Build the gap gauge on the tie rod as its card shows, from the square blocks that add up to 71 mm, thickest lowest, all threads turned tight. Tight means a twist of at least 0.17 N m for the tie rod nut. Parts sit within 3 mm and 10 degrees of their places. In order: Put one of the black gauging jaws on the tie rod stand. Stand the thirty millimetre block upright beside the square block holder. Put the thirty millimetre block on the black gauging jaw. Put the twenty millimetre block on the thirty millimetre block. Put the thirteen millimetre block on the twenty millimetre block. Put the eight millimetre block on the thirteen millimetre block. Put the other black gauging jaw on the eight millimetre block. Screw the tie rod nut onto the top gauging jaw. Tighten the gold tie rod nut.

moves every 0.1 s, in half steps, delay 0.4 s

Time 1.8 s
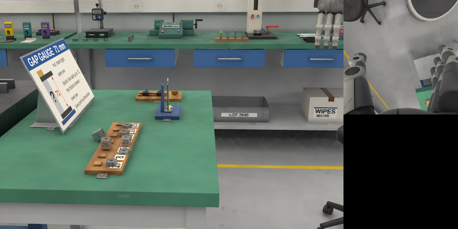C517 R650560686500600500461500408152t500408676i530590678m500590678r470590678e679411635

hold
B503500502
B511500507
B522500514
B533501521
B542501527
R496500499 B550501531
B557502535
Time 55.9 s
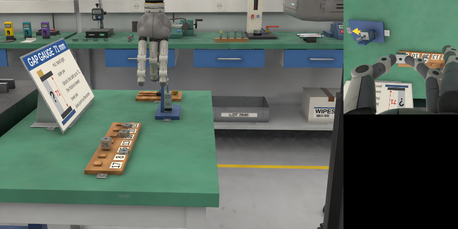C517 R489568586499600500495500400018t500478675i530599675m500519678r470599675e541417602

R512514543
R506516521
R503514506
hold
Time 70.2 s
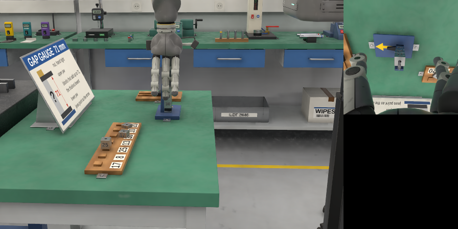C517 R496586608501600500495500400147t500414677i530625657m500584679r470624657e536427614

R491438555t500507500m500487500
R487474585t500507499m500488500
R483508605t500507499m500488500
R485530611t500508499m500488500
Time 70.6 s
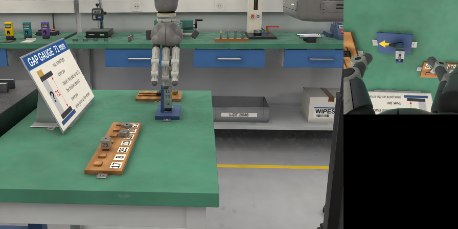C517 R496574609500600500495500400123t500424676i530625657m500570678r470624657e544418615

R485536607t500509500m500488500
R486544601t500509500m500488500
R486552597t500510500m500495500
R487556587502500502500t500510500m500495500
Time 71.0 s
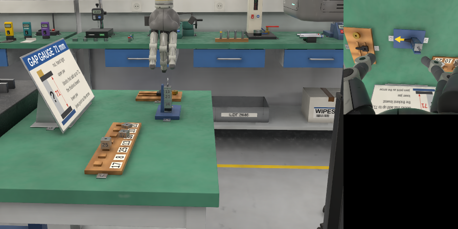C517 R492572631501600500495500400097t500433676i530625657m500553678r470624657e548421628

R490554573t500510500
R493544558t500511500
R494534544t500501500
R496522530t500507500i500497503m500486498r500498502
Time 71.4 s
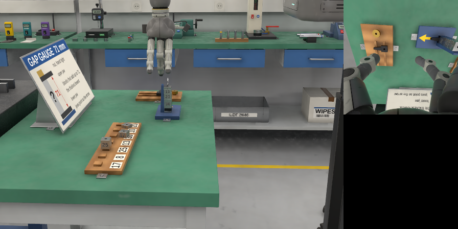C517 R490581650501600499495499400078t500442676i530625657m500544678r470624657e546434641

R497514518t500503500i500499500m500499500r500501500
R497506508t500505500
Rt500504500i500501499
Ri500505496
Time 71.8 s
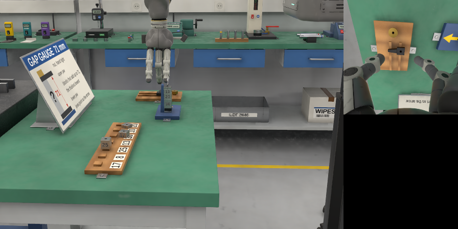C517 R488590662501600500495500400067t500450676i530625657m500541678r470624657e545443647

Ri500505496
Rm500501500
hold
hold
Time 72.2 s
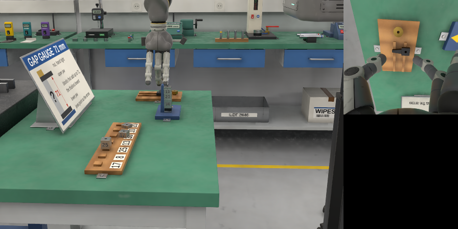C517 R488592664500600500495500400061t500455676i530621660m500540678r470625656e544443647

hold
R502514500
R502528500500502502500
R500542500
R500544500
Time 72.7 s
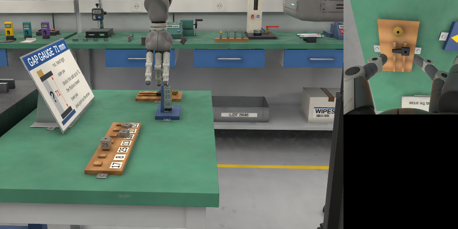C517 R488591664500600500495500400060t500457676i530623658m500540678r470625657e544443647

R500536498
R500520500
R500508500
R500502500
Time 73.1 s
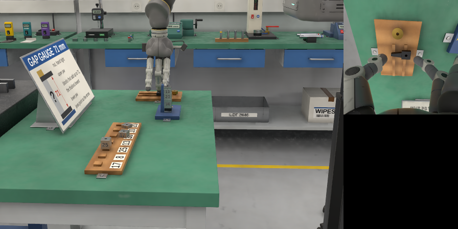C517 R488600664500600500494500400060t500457676i530623658m500541678r470625657e542449649

hold
hold
R500500500
Rt500504500m500496500
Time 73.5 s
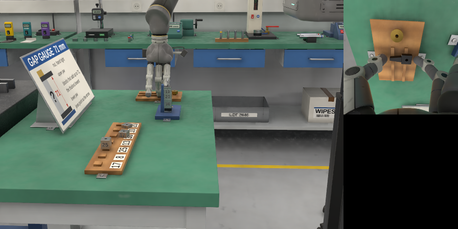C517 R488603664500600500494500400060t500457676i530623658m500541678r470625657e541452649

Rt500505500m500495500
Rt500505500
Rt500505500m500495500
Rt500505500m500495500
Rt500505500m500500501
Rt500503499i500501499m500495499r500499501
Rt500508498i500498502m500486496r500496504
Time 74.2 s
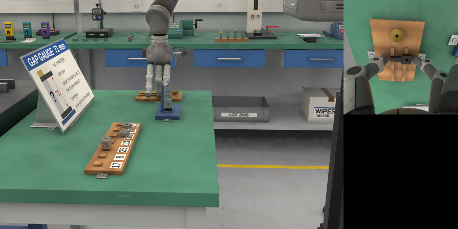C517 R488603664499600500494500400052t500461676i530623658m500536678r470625657e541452649

Rt500513496i500494505m500477493r500492507
Rt500514496i500491507m500477493r500491507
R500498500t500515496i500491507m500477493r500492507
R500488500i500494504r500492506
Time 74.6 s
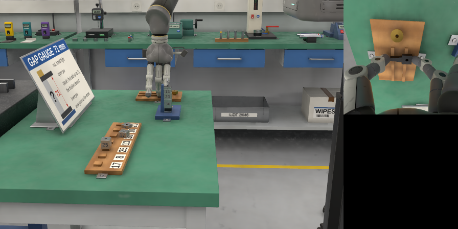C517 R488603664499600500494500400048t500463676i530623659m500535678r470625657e541452649

R500474498i500498502r500492505
R503452486r500492505
R507432468i500501499r500493504
R509420445i500499501r500492504
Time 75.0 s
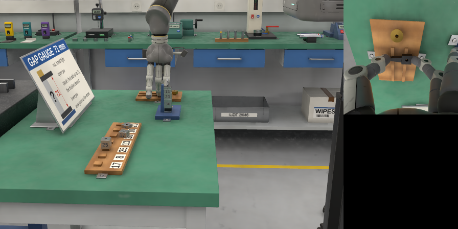C517 R488602664500600500494500400046t500464675i530610669m500534678r470614665e542451649

R512420423i500496502r500493504
R513424413i500497502r500494503
R516430407i500498501r500495502
R516442399i500497501
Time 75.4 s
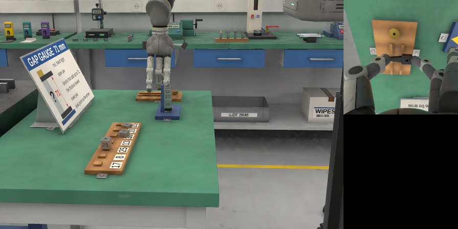C517 R489591659499600500494500400046t500464675i530608670m500534678r470605672e545438644

R517456395i500498501r500497501
R517474397i500497501
R516490405i500496502
R512504423
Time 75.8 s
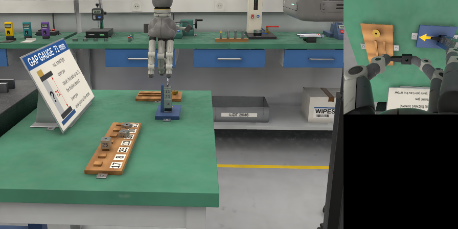C517 R492574640499600501494500400046t500464675i530605672m500534678r470597675e548422631

R509512443i500496502
R505516468
R503516488
R502510498498500500500i500498501
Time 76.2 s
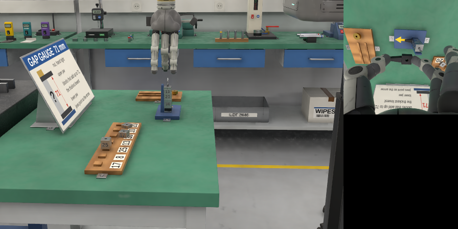C517 R496570616499600501494501400046t500464675i530600674m500534678r470595676e547416619

hold
R500500500
hold
hold
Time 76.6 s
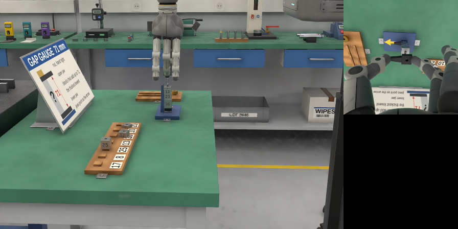C517 R496573612500600500494500400046t500464675i530597676m500534678r470595676e545418617

hold
R500504502500502500500
R500508502502502500500
R500512502
R502516500
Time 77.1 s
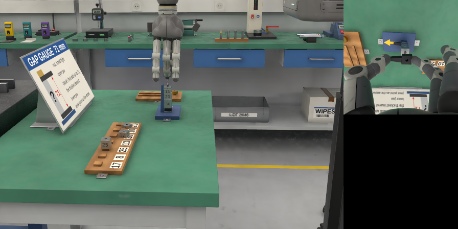C517 R496573612499600500494500400046t500464675i530596676m500534678r470595676e545418617

R502524500
R500532500
R500528500
R500516500
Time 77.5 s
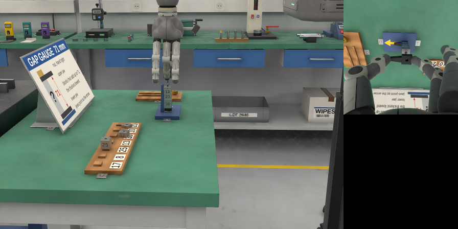C517 R496575612500600500493500400046t500464675i530596676m500534678r470595676e543420616

R500506500
hold
R500500500
hold
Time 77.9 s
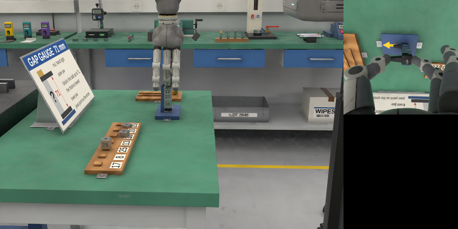C517 R496582612500600500493500400046t500464675i530596676m500534678r470595676e539423616

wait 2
Rt500507498m500488497
Rt500501500m500499500
Rt500498500m500501500
Rt500497500m500502500
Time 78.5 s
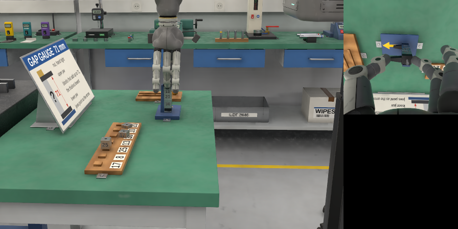C517 R496582612499600500493500400049t500463676i530596676m500536678r470595676e539424616

Rt500496500m500503500
Rt500495500i500508496m500504500r500509496
Ri500517490r500517491
Ri500517490r500517490
Ri500515489r500516489
Ri500513490m500501500r500514490
Ri500510492r500510492
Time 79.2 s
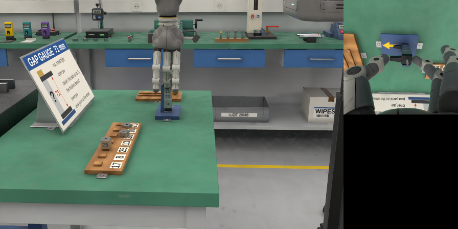C517 R496582612499600500493500400056t500459676i530600674m500539678r470600674e539424616

Rr500506495
R500494500i500502498
R500482500
R500462502i500501499
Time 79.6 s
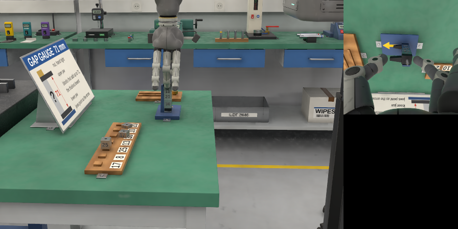C517 R496582612499600500493500400059t500458676i530621661m500540678r470621661e539424616

R501440508500498500500e536460499
R505448535500488500500
R508486571500470498500
R508522599500460498500
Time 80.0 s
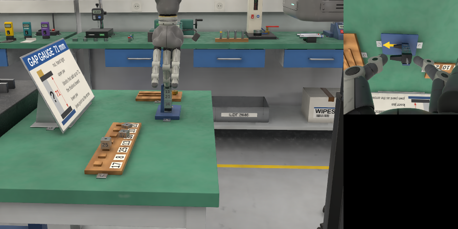C517 R496579612499600500493500400059t500457676i530624658m500540678r470625657e542421616

R507542609498458498500
R509548607498458500500
R511548605500458502500
R510546601502460502500
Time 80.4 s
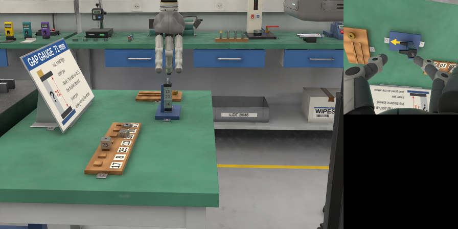C517 R498572623500600501509501400059t500457676i530625657m500540678r470625657e548419625

R508542593502464500500
R507536579500470500500
R505528563500476500500
R504520545502482500500
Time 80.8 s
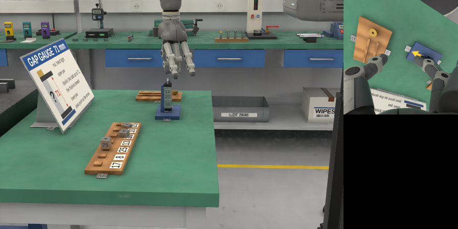C517 R500583647500600500540500409059t500457676i530625657m500540678r470625657e551430644

R502512526502488502500
R501506514
R501502506500498500500
hold
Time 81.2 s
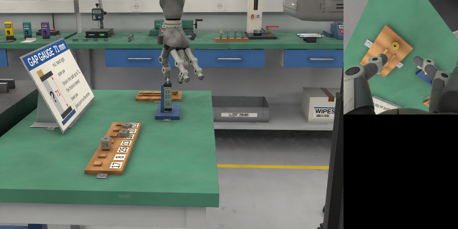C517 R501590663501600500559499420059t500457676i530625657m500540678r470625657e555439654

hold
hold
hold
hold
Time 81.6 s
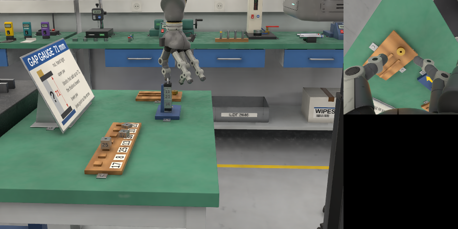C517 R501591666500600500563500422059t500457676i530625657m500540678r470625657e555440656

R500500498
hold
hold
hold
Rt500508500m500492500
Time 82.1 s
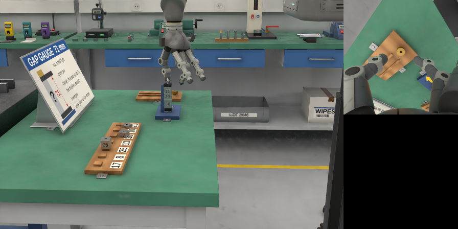C517 R501591666500600500563500422059t500457676i530625657m500540678r470625657e555440656

Rt500512500m500488500
Rt500512500m500489500
Rt500507499i500498502m500490498r500498502
Rt500502500i500499500m500498500r500500499
Rt500507498i500498502m500490497r500499501
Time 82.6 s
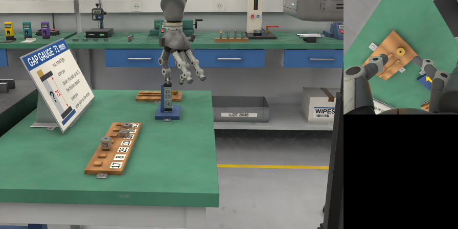C517 R501591666500600500563500422043t500465676i530625657m500532678r470625657e555440656

Rt500516495i500495504m500477492r500496503
Rt500503500i500501500m500496500r500502498
R502508500t500495502i500502498m500510504r500505496
R502520500t500492503r500505496
